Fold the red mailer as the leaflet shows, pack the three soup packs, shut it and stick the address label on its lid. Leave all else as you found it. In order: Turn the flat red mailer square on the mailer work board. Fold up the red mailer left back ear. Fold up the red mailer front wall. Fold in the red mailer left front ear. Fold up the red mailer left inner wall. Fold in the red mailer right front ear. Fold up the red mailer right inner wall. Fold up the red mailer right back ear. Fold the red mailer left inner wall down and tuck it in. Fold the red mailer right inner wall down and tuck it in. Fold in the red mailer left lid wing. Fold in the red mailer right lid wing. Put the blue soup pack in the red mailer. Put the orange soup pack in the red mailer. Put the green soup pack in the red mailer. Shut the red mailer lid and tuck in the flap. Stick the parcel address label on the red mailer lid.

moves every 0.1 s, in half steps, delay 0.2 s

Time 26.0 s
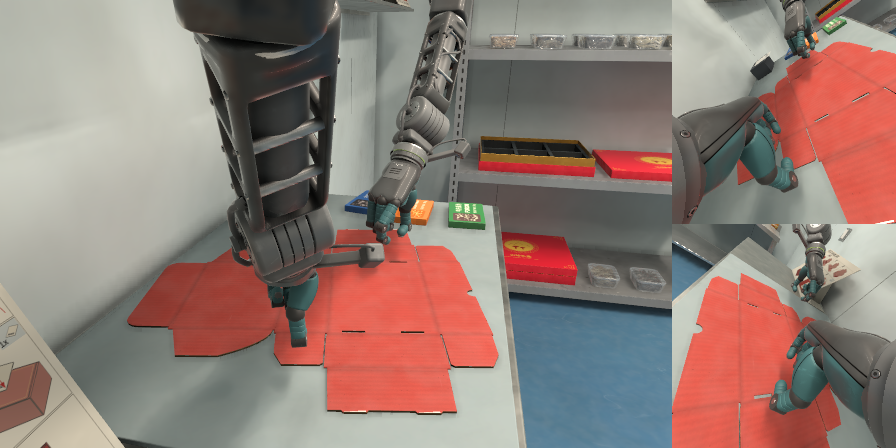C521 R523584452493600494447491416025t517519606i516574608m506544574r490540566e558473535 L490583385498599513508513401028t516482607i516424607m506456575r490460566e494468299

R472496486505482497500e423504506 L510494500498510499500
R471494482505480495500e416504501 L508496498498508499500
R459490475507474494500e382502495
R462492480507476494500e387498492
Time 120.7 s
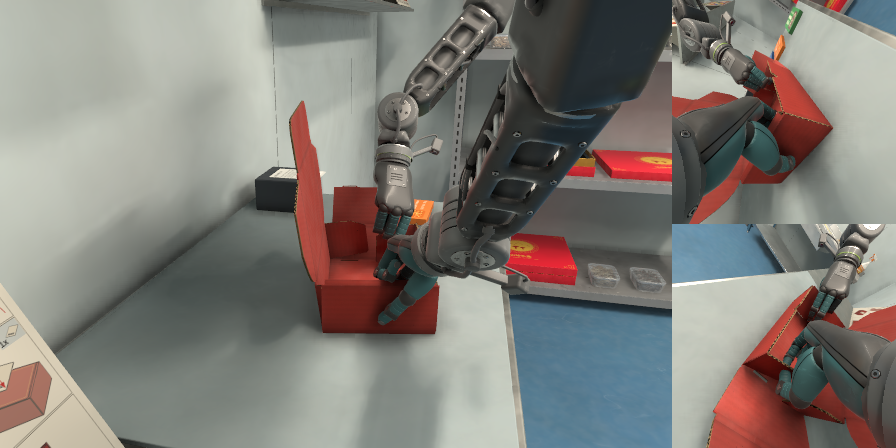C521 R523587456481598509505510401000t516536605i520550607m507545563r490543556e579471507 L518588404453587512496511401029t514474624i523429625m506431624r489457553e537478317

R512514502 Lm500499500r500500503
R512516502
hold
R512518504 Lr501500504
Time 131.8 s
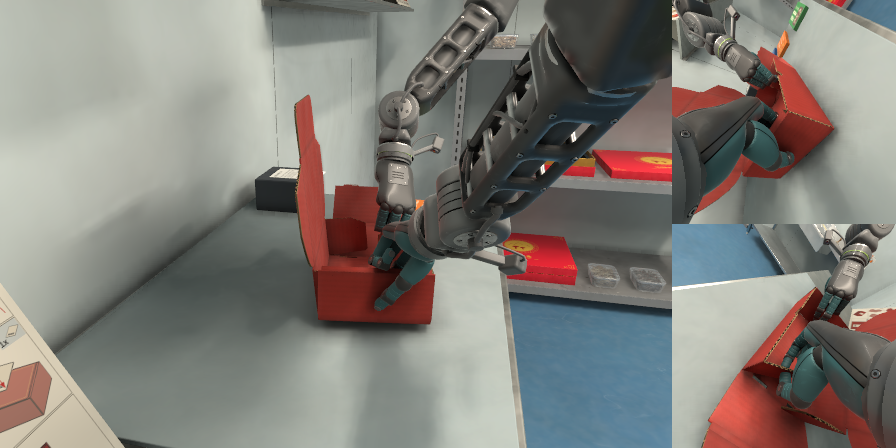C521 R524586456482598508505509401000t515535607i520549607m507545563r490543556e580470507 L517583405453588509499510400017t515468624i523435624m506436624r489457556e544475316

L502526500t500485496i499504499m499506498
L500524502t500487496
L502522500t500486496
L502526500t502485495i500501500m500502499
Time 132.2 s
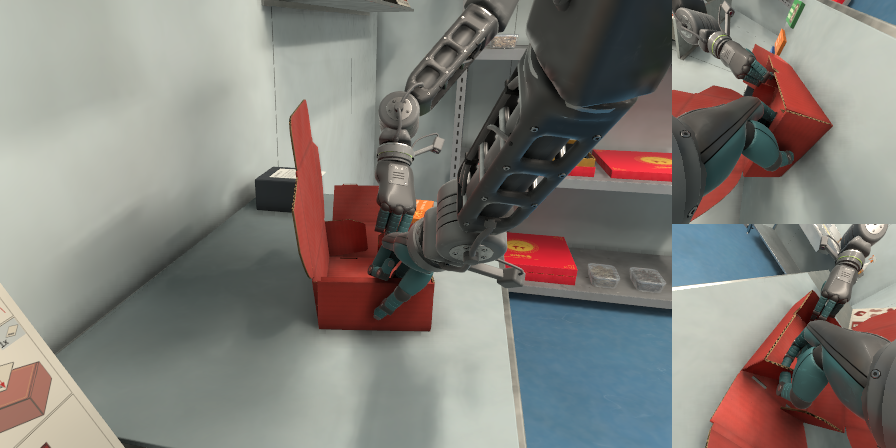C521 R524586456482598508505509401000t515535607i520549607m507545563r490543556e580470507 L517587404452587509499510400013t515466624i523438624m506439623r489457555e541477318

L502528500
hold
L502528498m500501500
hold
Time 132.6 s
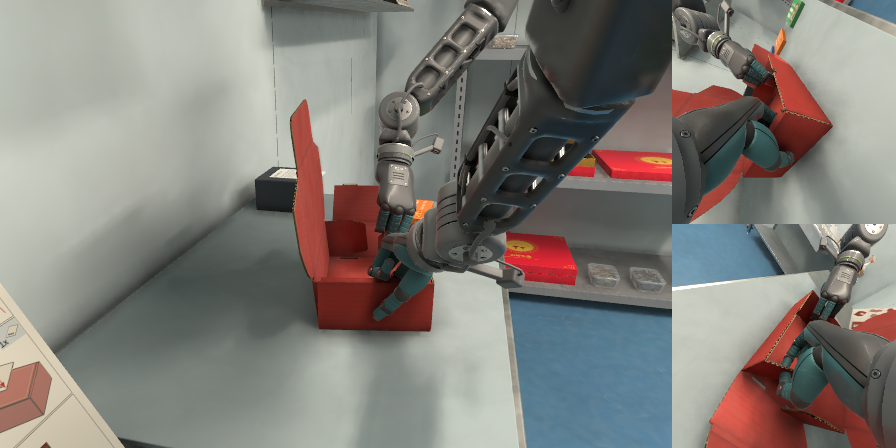C521 R524586456482598508505509401000t515535607i520549607m507545563r490543556e579470507 L517587405452587509499510400013t514467624i523439624m506440623r489457554e541478318

hold
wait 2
Lt503479492i500503499m500504498
Lt505467485i499509497m500510496r501500503
Lt506461480i499512495m499513494r501500502
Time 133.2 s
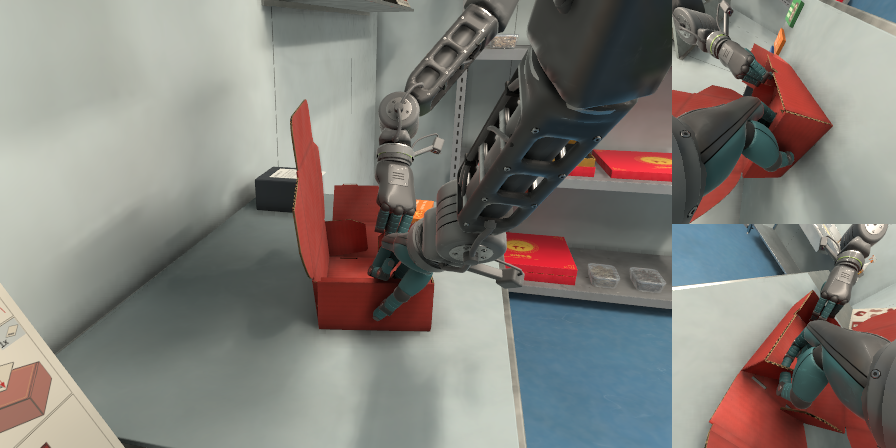C521 R524586456482598508505509401000t515535607i520549607m507545563r490543556e579470507 L516587405452587509499509400013t514467624i523439624m506439623r489457554e542478318

L504526496t506460479i499511495
L502526496i499508497
L502526494m500509495
hold
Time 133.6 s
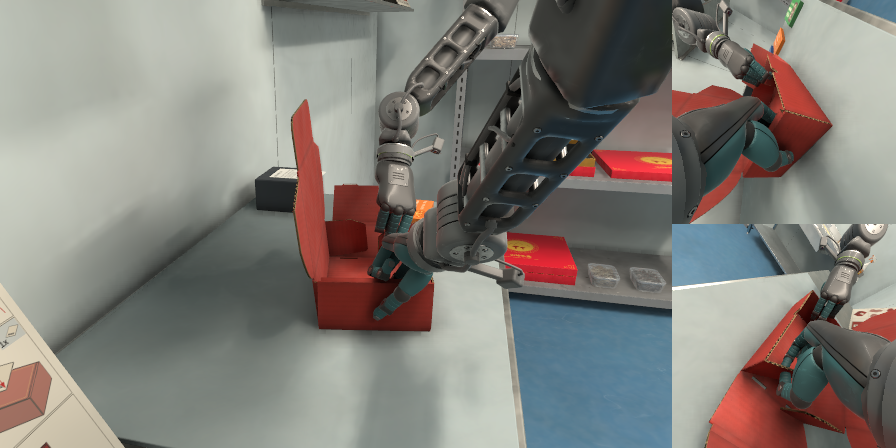C521 R524586456482598508505509401000t515535607i520549607m507545563r490543556e579471507 L517587405452587508499509400007t515466624i523444622m505444622r490456555e542478318

L502528494
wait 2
Lt505464482i499506497m500508496
L502528494498500496500t504469486i499504498m500505497
L502528494496500496500t504472488i500502499m500504498
L502528494496500496500t503475490i500501499m500503498
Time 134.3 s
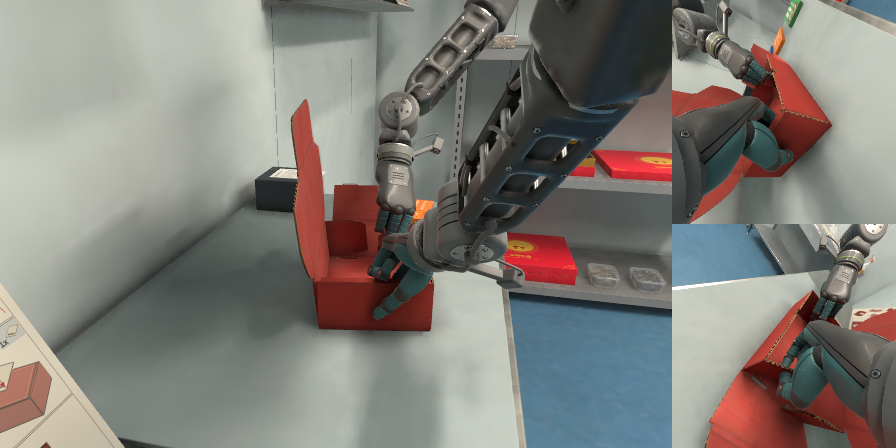C521 R524586456482598508505509401000t515535607i520549607m507545563r490543556e579470507 L517587404452587508499509400007t515465623i522444622m505444622r490456555e542478318

L502528496496500498500t503477491i500501500m500502499
Lt503479492i500501500m500502499
Lt502480493i500500501m500501500
L504526494
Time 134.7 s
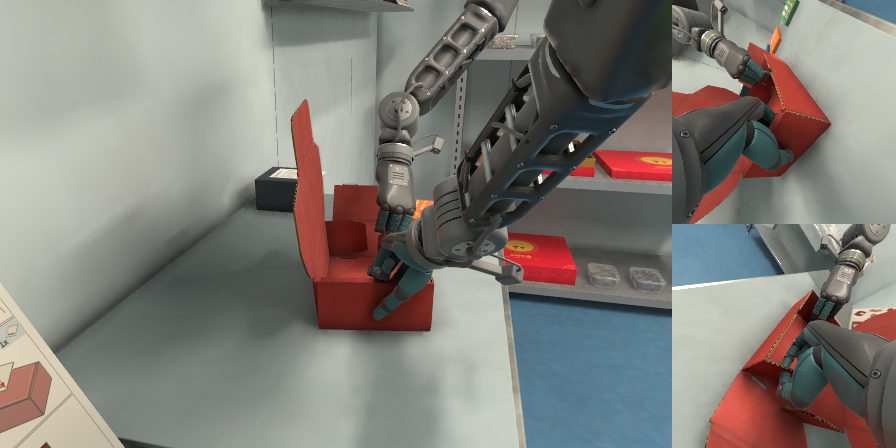C521 R524586456482598508505509401000t515535607i520549607m507545563r490543556e579471507 L516587404452587505498505400008t515465623i523442622m506443622r490457554e546477320

Lt502481494
Rt507523485i505482484
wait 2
L504522496t503477491i499502499m500503499
L504510496t505465482i499509496m500509495
L504502496t506462479i499511495m499511494
